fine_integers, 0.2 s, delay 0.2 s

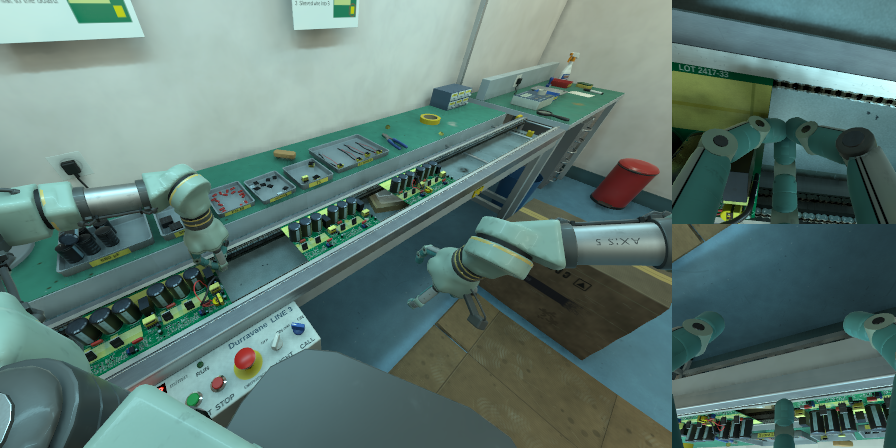R 473 -23 127, 32 22 -92, -13 97 19, 100, tips 0 -58 147, 50 29 147, -50 29 147. L 361 481 77, 0 0 -100, 99 16 0, 0, tips 0 9 146, 6 -2 145, -7 -3 147. Base. Head 22 42. Camera 85 55 600, 69 27 -67, 38 -93 2
47294,-2297,12652,-1336,27869,2926,10031,0,-5827,14660,5029,2930,14670,-5009,2923,14709,36111,48110,7674,20379,23895,-28,0,0,903,14604,583,-227,14510,-687,-307,14651,0,0,0,3850,7342

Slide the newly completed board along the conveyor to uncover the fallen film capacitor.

47297,-2288,12653,-1339,27866,2931,10050,0,-5845,14659,5062,2840,14672,-5026,2943,14709,35054,48737,7573,20383,23903,-44,0,0,619,14466,373,-231,14425,-256,-123,14418,-10,1,2,3839,7341
